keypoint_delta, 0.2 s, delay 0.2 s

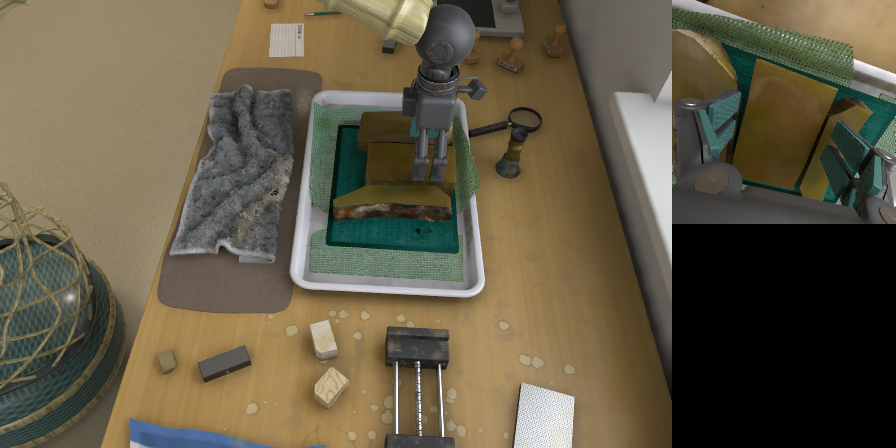R 157 732 742, 0 100 -2, -5 -2 -100, 99. Camera 799, 0 78 63, 100 0 0

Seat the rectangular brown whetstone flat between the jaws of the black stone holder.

R501515501
